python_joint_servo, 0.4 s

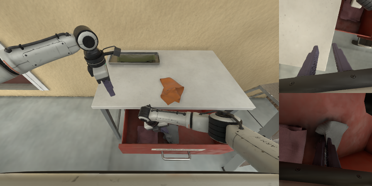R joints 47 11 -93 71 43 -100 71, 373 -169 638, -5 -54 -84, 1 -84 54, 5. L joints 81 36 -81 94 86 -89 -13, 489 143 911, 0 -11 -99, -94 -34 4, 39. Torso joints 366. Base. Head 0 52. Camera 145 0 1328, 62 0 -79, 0 -100 0
right.servo_j([0.822, 0.185, -1.627, 1.235, 0.753, -1.743, 1.234])
right.gripper.move(0.005)
left.servo_j([1.412, 0.636, -1.421, 1.639, 1.508, -1.547, -0.233])
left.gripper.move(0.039)
torso.move(0.366)
base.move(0.000, 0.000, 0.000)
head.move(0.002, 0.907)

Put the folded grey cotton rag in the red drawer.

right.servo_j([0.817, 0.199, -1.609, 1.262, 0.757, -1.718, 1.232])
right.gripper.move(0.022)
head.move(0.002, 0.908)
